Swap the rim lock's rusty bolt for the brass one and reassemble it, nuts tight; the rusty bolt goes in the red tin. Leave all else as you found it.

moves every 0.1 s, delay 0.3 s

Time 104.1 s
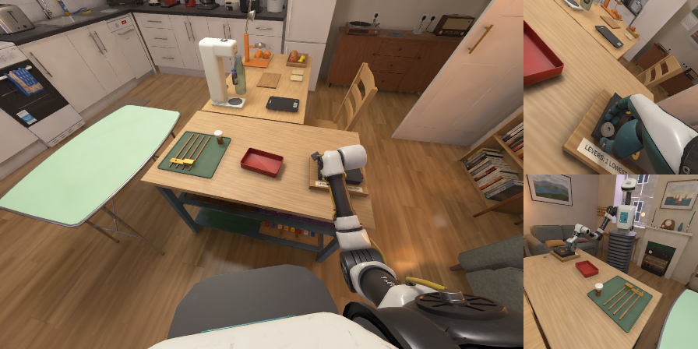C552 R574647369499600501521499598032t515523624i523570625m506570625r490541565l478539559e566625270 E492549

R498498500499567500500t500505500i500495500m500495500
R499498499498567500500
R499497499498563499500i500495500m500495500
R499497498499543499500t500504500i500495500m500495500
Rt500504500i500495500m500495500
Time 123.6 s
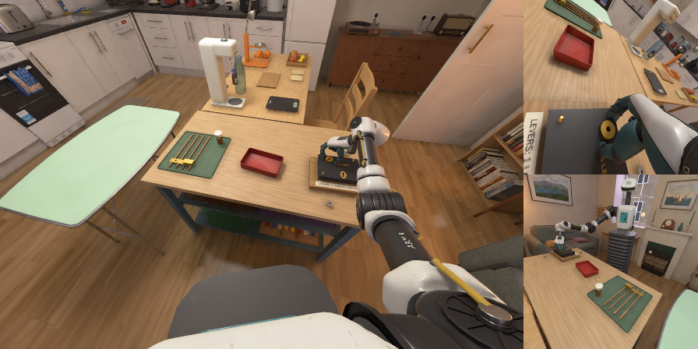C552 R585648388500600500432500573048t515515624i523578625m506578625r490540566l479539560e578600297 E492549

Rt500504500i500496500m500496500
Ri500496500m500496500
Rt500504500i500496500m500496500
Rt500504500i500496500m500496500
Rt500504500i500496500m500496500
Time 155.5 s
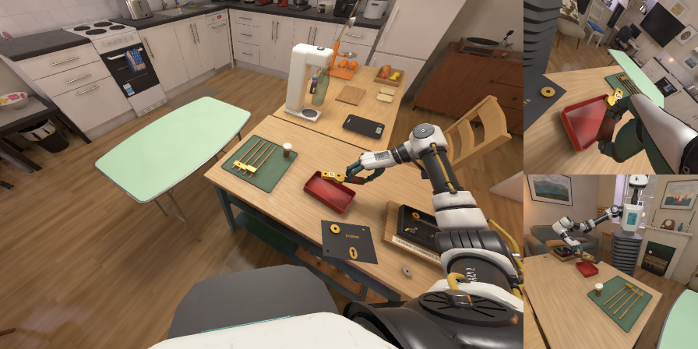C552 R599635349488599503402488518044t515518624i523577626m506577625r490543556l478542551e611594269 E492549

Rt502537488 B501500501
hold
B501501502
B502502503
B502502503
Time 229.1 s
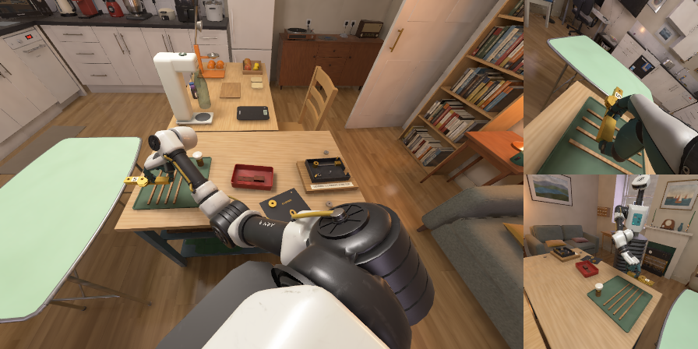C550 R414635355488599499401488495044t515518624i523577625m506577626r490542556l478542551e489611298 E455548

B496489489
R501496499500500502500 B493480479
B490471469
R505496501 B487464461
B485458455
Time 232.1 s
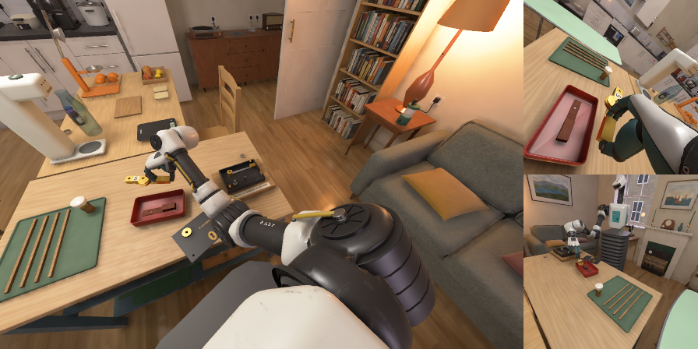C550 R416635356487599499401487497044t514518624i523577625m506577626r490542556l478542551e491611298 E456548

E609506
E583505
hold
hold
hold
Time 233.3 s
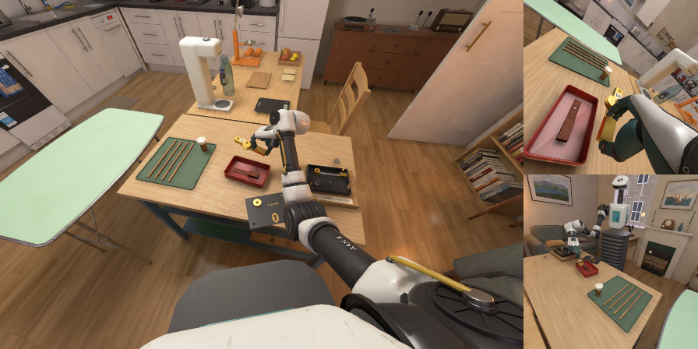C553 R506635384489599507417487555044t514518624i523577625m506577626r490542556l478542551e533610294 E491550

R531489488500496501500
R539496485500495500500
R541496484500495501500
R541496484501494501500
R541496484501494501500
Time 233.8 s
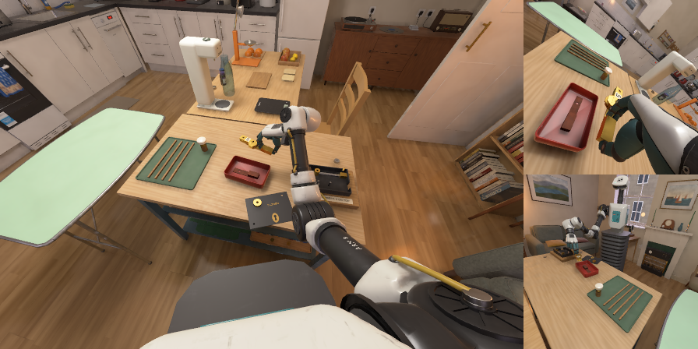C553 R514630381489599506415488552044t514518624i523577625m506577626r490542556l478542551e539611294 E491550

R541497483500494500500
R541496484500495500500
R542496484500495501500
R542496484500495501500
R542497484500495501500
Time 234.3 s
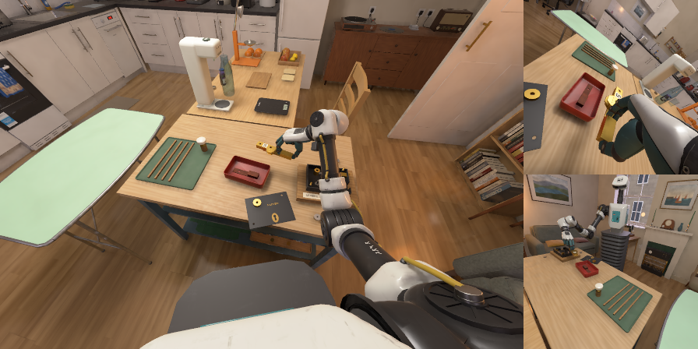C553 R534630374490599505411488543044t514518624i523577625m506577626r490542556l478542551e558614290 E491550

R541497484500494501500
R542496484501494501500
R542496484500494500500
R542496484500495500500
R541497484500495501500
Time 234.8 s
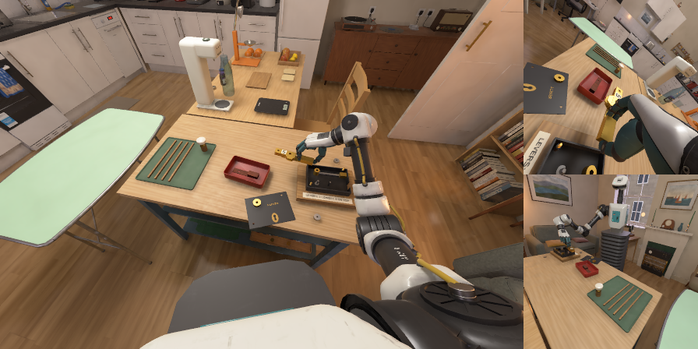C553 R552630367489599504407489536044t514518624i523577625m506577626r490542556l478542551e579612284 E491550

R541497484500495501500
R541497484500495501500
R542496484500494500500
R542498483500494500500
R539504484501495501500
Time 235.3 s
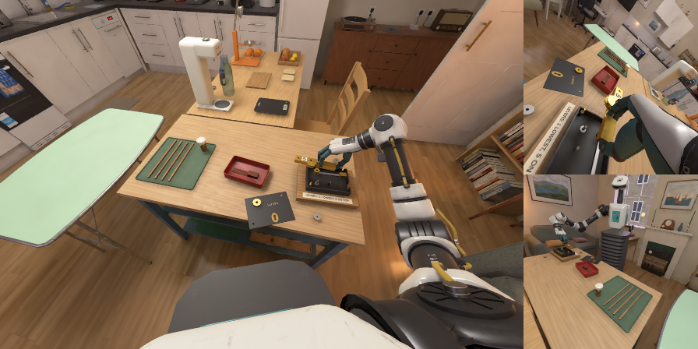C553 R574630359490599503404489527044t514518624i523577625m506577626r490542556l478542551e598604277 E491550

R535511486500496501500
R526520489500497501500
R517524492500497501500
R509524495
R503518497
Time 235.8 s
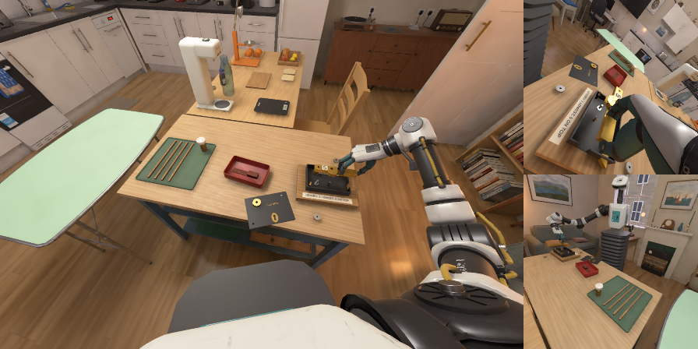C553 R593634352490599502402490519044t514518624i523577625m506577626r490542556l478542551e608595272 E491550

R500508498500500500500t503537487m500479492r500501499l500500499
hold
R499496499
Ri499480496
hold
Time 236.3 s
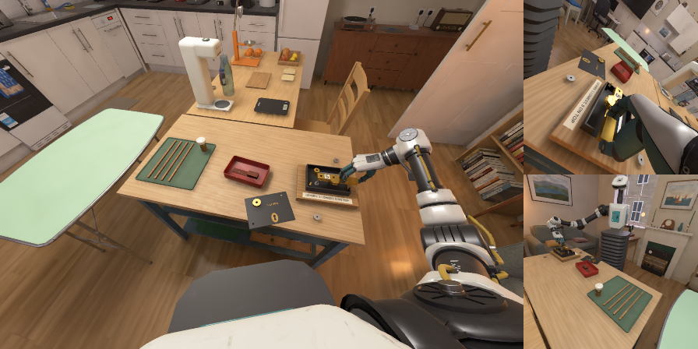C553 R597644350490600502402490517044t514518624i523577625m506577626r490543556l478542551e607598272 E491550

hold
hold
R499497498503500502500
R499498497505500503500
R499499495507501504500
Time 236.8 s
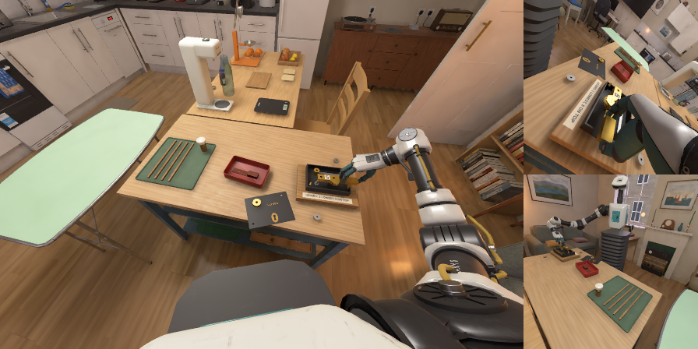C553 R597644351490600502402490517044t514518624i525577626m507577626r490543556l478542551e606598272 E491550

R499499496507501504500
R498499496507501504500t505538487
R498500497506500503500
R498501497
R499501498501500502500
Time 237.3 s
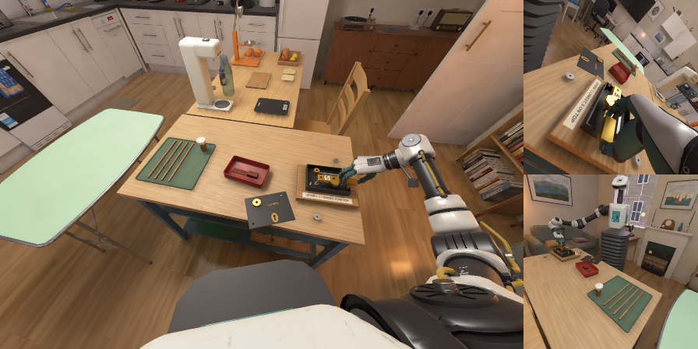C553 R597645350487599510402486517044t513518624i525576626m507577626r490543556l478542551e610596267 E491550

R499500498500502502500t506538487
R499498497500503502500
R499497497498502501500
R500497499496501502500
R499498500494500502500
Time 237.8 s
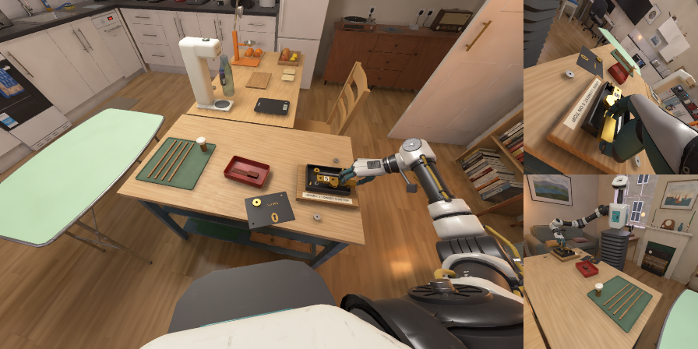C553 R596647350485598514403483517044t514518624i525577626m507577626r490543556l478542551e611596265 E491550

R499498501494499502500
R499497501494499502500t506538487
R499496501495499502500
hold
R499496499499499501500
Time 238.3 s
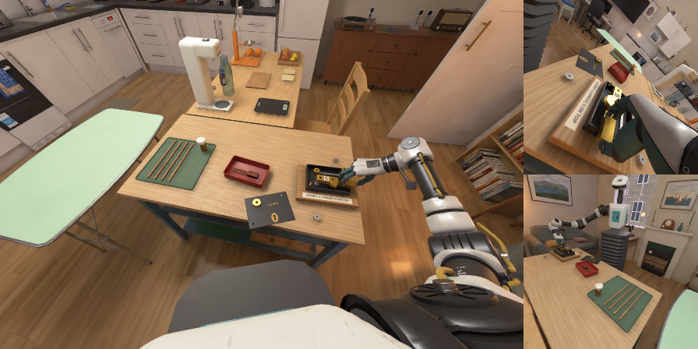C553 R596648350484598508403483519044t514518624i525577626m507577626r490543556l478542551e609597268 E491550

hold
R499496498500500501500
hold
hold
R499496499500500500500
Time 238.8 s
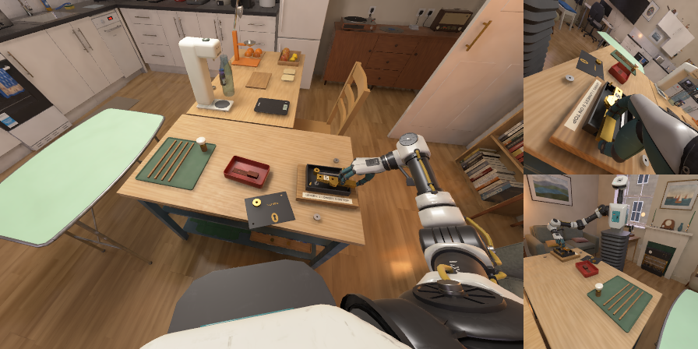C553 R597648350484599503403483519044t516518624i525577626m507577626r490543556l478542551e606598272 E491550

R498496499500500498500
R498496499500499498500
R498497498500499498500
R498499498500500499500
R498500498500500499500
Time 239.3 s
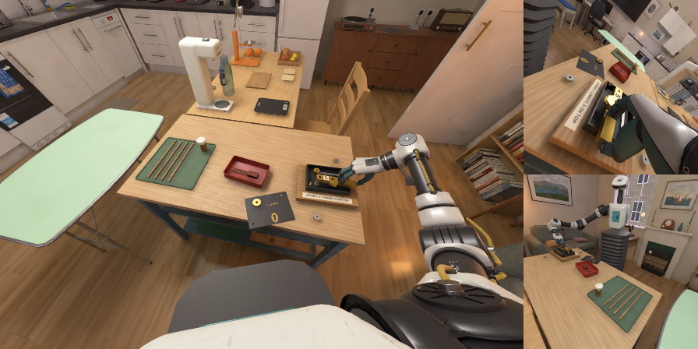C553 R596648350486599502403486519044t516518624i525577626m507577626r490543556l478542551e606598271 E491550

R499502498
R499501498
R500501498
hold
hold
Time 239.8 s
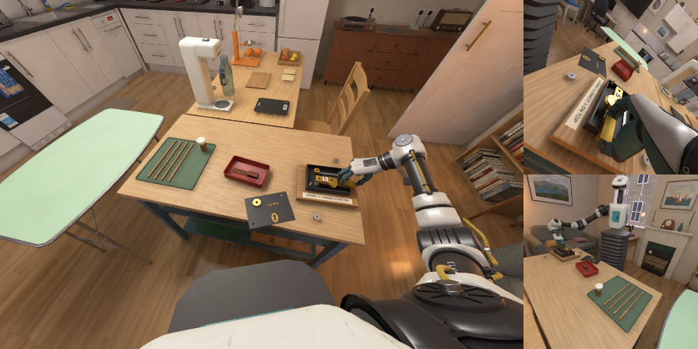C553 R596649350489599502402488518044t516518624i525577626m507577625r490543556l478542551e606599271 E491550

R499496498
hold
hold
R499499498
R499502498
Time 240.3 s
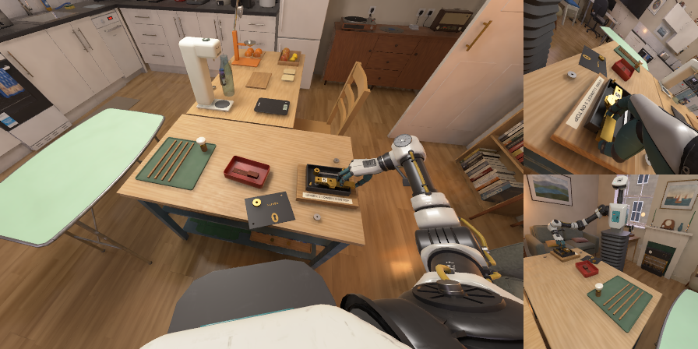C553 R596650350489599502402488519044t516518624i524577626m507577625r490543556l478542551e605600271 E491550

R499504498
R499503498
R499502498
R499501498
hold
R499497498500500501500
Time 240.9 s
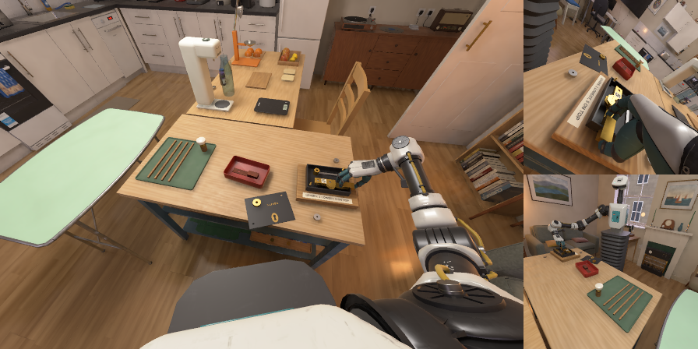C553 R596652350489599502402489519044t516518624i524577626m507577626r490543556l478542551e604601272 E491550

hold
hold
R499498498500500500500t502520496i499490498m499489497
Rt501500500i500499500m500499500
Rt500498500i500502500m500502500
Rt500496500i500504500m500504500
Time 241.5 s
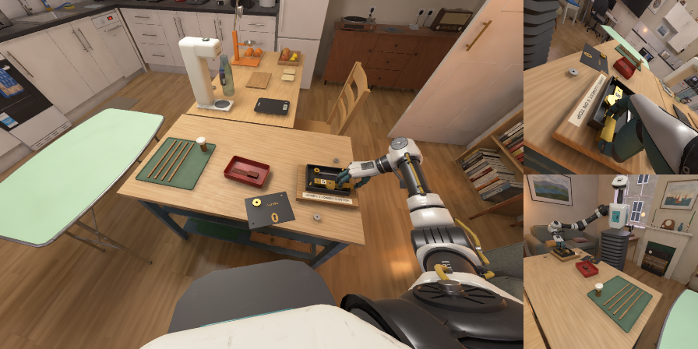C553 R596653350489599501402489519044t516518624i524577626m507577626r490543556l478542551e604601272 E491550

R500498499t500493500i500506500m500506500r500499502l500499501
Rt500495500r500497503l501498505
Rt500498500i499500500m500500499r500498506l501499504
Rt500501500r500499504l501498504
Rt500502500l500499504
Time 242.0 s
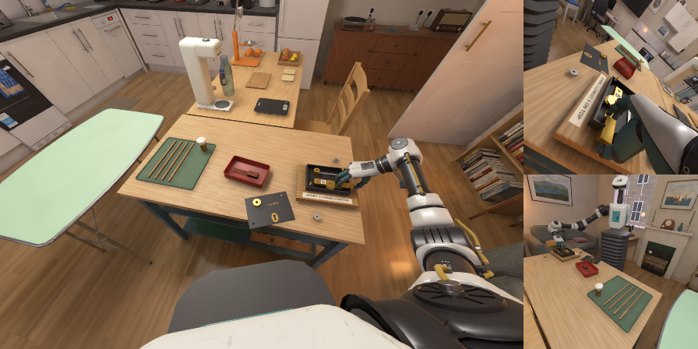C553 R596653350489599501402489519056t515511624i524583626m506583626r490542557l478541551e604601273 E491550

Rm500499500r500500502l500500504
Rr500500502
Rr500500502l501500502
Rr500500502
R499496499r500500502
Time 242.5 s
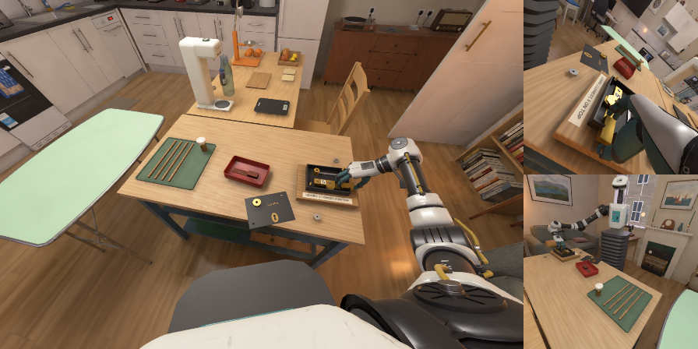C553 R596653350489599501402489519055t515512624i524582626m506582625r490540562l478539558e603601273 E491550

R499488498r500500502
R499477498
R500469499
R499466499
R499468499
R499472499
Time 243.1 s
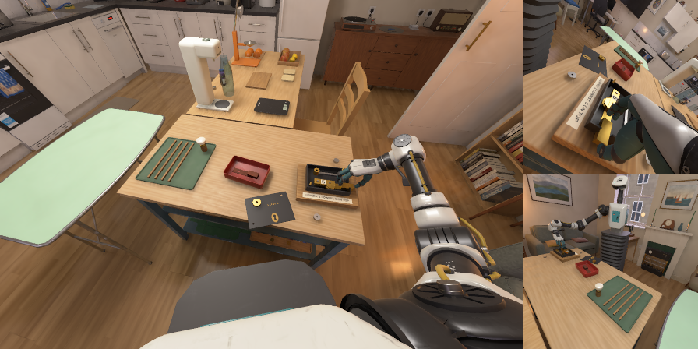C553 R596649350489599501402489519054t515512624i524582626m506581625r490540566l479539560e605600272 E491550

R499482499
hold
hold
hold
B497503500
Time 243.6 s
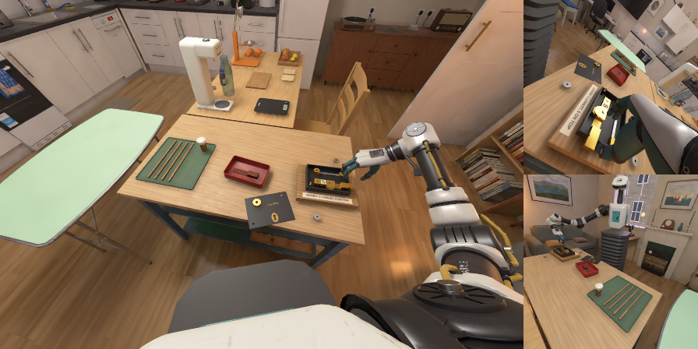C553 R596637350489599502402489519054t515512624i524582626m506581625r490540566l479539560e610595271 E491550

B490511499
B479522498
B471531497
B468535497
B471532497
B478524498
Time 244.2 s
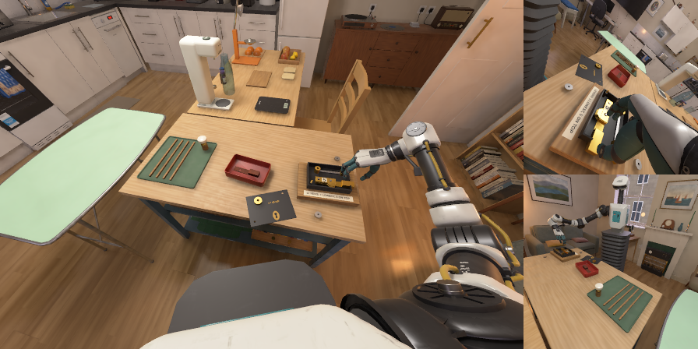C553 R595638349488599501403488519054t515512624i524582626m506581625r490540566l479539560e608594268 E491550

hold
hold
hold
hold
hold
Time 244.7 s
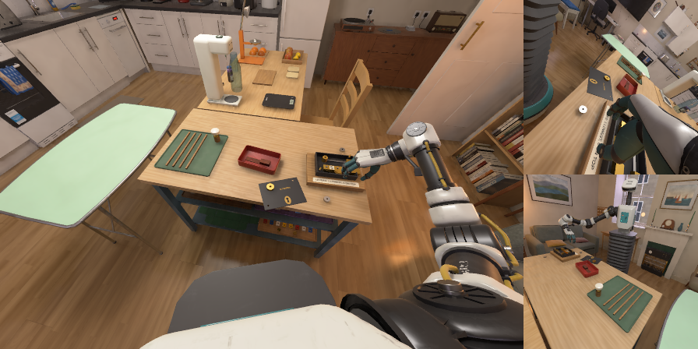C553 R598636351489599502402489519054t515512624i524582626m506581625r490540566l479539560e612595274 E491550

hold
hold
hold
hold
hold
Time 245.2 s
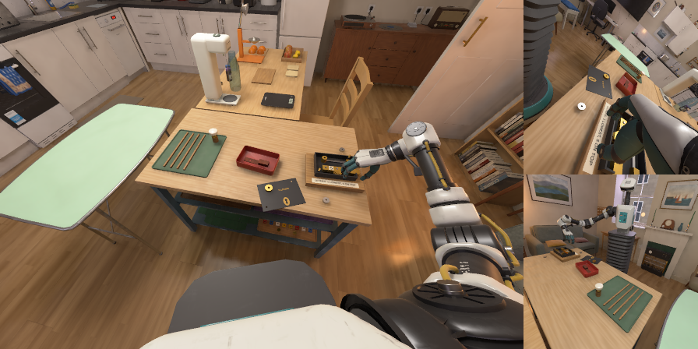C553 R596637350488599501402488519054t515512624i524582626m506581625r490540566l479539560e609594270 E491550

hold
R493491499
R484485499500501499500
R468485500500503498500t500510499i500495499m500496499r500500499l500500499
R454492500500504498500t500503500i500497499m500497500r500500501l500501500
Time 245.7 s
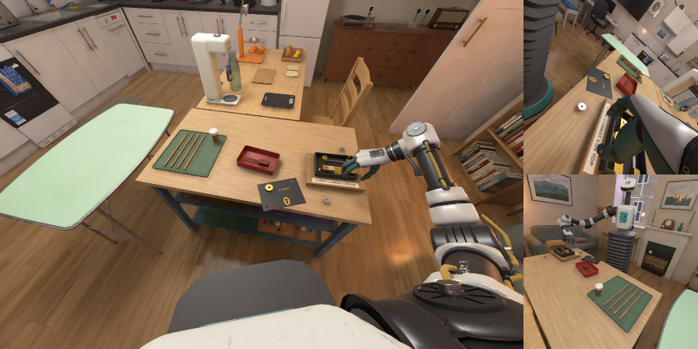C553 R596637350489599501402489519054t515512624i524582626m506581625r490540566l479539560e610595271 E491550

R442497501500505498500t501514498i500493499m500493499r500500499l500500499
R438499502500505498500t500498501i500500501m500500501r500500501l500500501
R436499502500505498500i500501501
R436499502500505498500t499493501
R436498502500505498500
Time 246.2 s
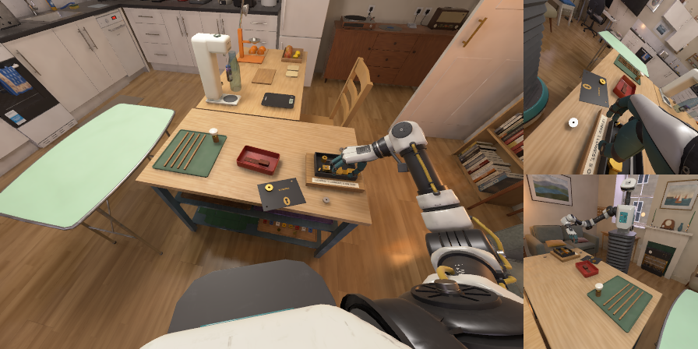C553 R581633351491600502403491523043t515519624i523577625m506577625r490540566l479539559e607599269 E491550

R437498502499505498500l500500499
R437498502499505497500
R437498502499505497500
R438500502500505497500
R440505502500505498500
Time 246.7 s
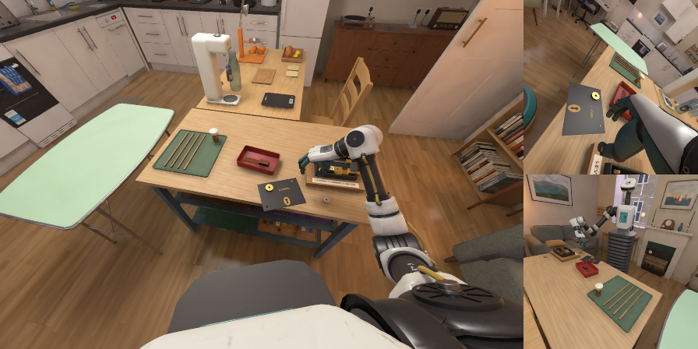C553 R554633352495600502405494531048t515515625i523578626m506578625r490540566l479539560e584616274 E491550

R449513501500505498500
R459521500
R473528500500502498500
R483531500500501499500
R491530500
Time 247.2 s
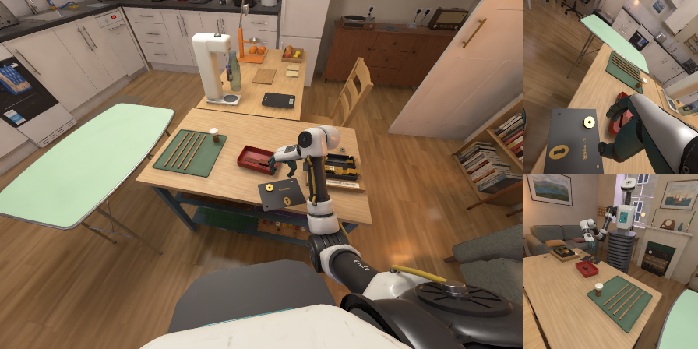C553 R523636354498600500408498539048t515515625i523578626m506578625r490540566l478539559e547624277 E491550

R495523499
R498513499
hold
hold
hold
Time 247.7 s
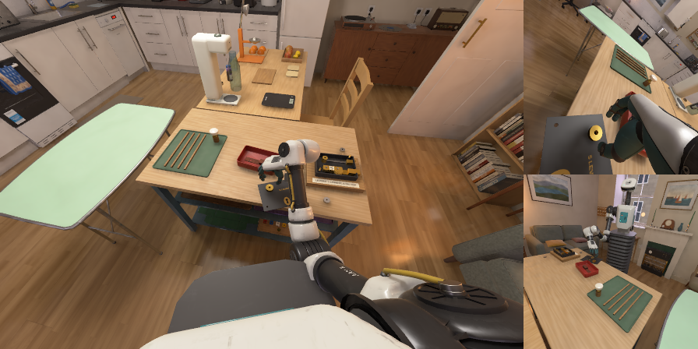C553 R515650355500600500409500541048t515515625i523578626m506578625r490540566l478539559e537626273 E491550

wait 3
R499505499500501500500
R499511499
R499516498
R499516499
R499516499
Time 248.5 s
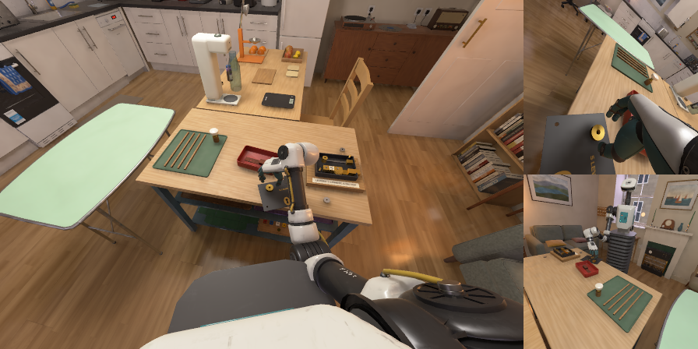C553 R515652355500600500409500542048t515515625i523578626m506578625r490540566l478539559e537626272 E491550

R499514499
R499511499
R499508499
hold
hold
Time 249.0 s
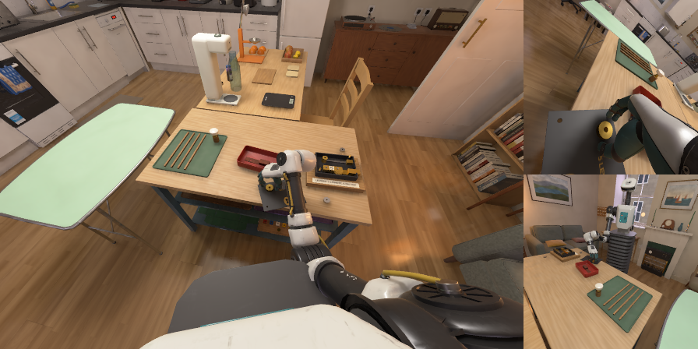C553 R515660355500600500409500542048t515515625i523578626m506578625r490540566l478539559e537627270 E491550

Rt500506500i500494500m500495500
hold
Ri500493500m500495500
Rt500505500i500493500m500495500
Rt500505500i500493500m500495500
